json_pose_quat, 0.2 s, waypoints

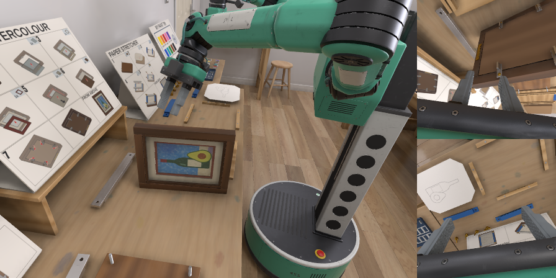R 578 8 1109, 0 0 -100, 0 100 0, 110. L 528 533 1029, 20 50 -84, -93 37 0, 41. Base. Camera 253 1063 1316, 24 -81 -54, -94 -33 7
{"right": {"position": [0.578, 0.008, 1.109], "rotation": [0.001, 0.000, -1.000, 0.001], "gripper": 0.110}, "left": {"position": [0.528, 0.533, 1.029], "rotation": [0.231, -0.539, 0.795, 0.156], "gripper": 0.041}, "base": [0.000, 0.000, 0.000]}

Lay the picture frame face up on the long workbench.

{"right": {"position": [0.578, 0.009, 1.109], "rotation": [0.001, 0.000, -1.000, 0.002]}, "left": {"position": [0.515, 0.541, 1.030], "rotation": [0.183, -0.457, 0.865, 0.098], "gripper": 0.047}}
